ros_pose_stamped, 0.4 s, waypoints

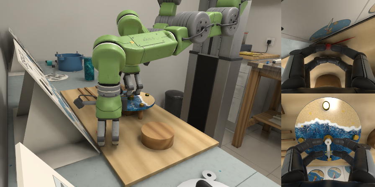R 499 81 83, -1 0 -100, 5 100 0, 23, tips 19 -19 130, 18 19 131, -18 19 131, -18 -19 131. L 648 231 13, 0 0 -100, -46 -89 0, 9, tips 18 13 130, 18 -13 130, -18 -6 131, -18 5 131. Base. Camera 851 661 340, -54 -76 -35, -83 56 6
right_pose: {position: {x: 0.4994, y: 0.0811, z: 0.0834}, orientation: {x: -0.027, y: -1.000, z: -0.002, w: 0.006}}
right_gripper: {position: 0.0227}
right_thumb: {thumb_x: 0.0189, thumb_y: -0.0192, thumb_z: 0.1305}
right_index: {index_x: 0.0184, index_y: 0.0195, index_z: 0.1308}
right_middle: {middle_x: -0.0184, middle_y: 0.0195, middle_z: 0.1307}
right_ring: {ring_x: -0.0184, ring_y: -0.0192, ring_z: 0.1309}
left_pose: {position: {x: 0.6475, y: 0.2310, z: 0.0130}, orientation: {x: -0.971, y: 0.239, z: -0.001, w: 0.002}}
left_gripper: {position: 0.0095}
left_thumb: {thumb_x: 0.0185, thumb_y: 0.0129, thumb_z: 0.1301}
left_index: {index_x: 0.0184, index_y: -0.0126, index_z: 0.1304}
left_middle: {middle_x: -0.0184, middle_y: -0.0063, middle_z: 0.1307}
left_ring: {ring_x: -0.0184, ring_y: 0.0053, ring_z: 0.1311}
base: {forward: 0.0000, left: 0.0000, turn_left: 0.000}

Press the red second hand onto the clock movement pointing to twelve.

right_pose: {position: {x: 0.4995, y: 0.0813, z: 0.0832}, orientation: {x: -0.027, y: -1.000, z: -0.002, w: 0.006}}
right_gripper: {position: 0.0230}
right_thumb: {thumb_x: 0.0188, thumb_y: -0.0189, thumb_z: 0.1305}
right_index: {index_x: 0.0184, index_y: 0.0203, index_z: 0.1308}
right_middle: {middle_x: -0.0184, middle_y: 0.0195, middle_z: 0.1311}
right_ring: {ring_x: -0.0184, ring_y: -0.0198, ring_z: 0.1313}
left_pose: {position: {x: 0.6366, y: 0.2323, z: 0.0266}, orientation: {x: -0.975, y: 0.221, z: -0.001, w: 0.001}}
left_gripper: {position: 0.0000}
left_thumb: {thumb_x: 0.0185, thumb_y: 0.0096, thumb_z: 0.1286}
left_index: {index_x: 0.0184, index_y: -0.0064, index_z: 0.1275}
left_middle: {middle_x: -0.0184, middle_y: 0.0017, middle_z: 0.1268}
left_ring: {ring_x: -0.0184, ring_y: -0.0027, ring_z: 0.1271}
base: {forward: -0.0001, left: 0.0000, turn_left: 0.000}
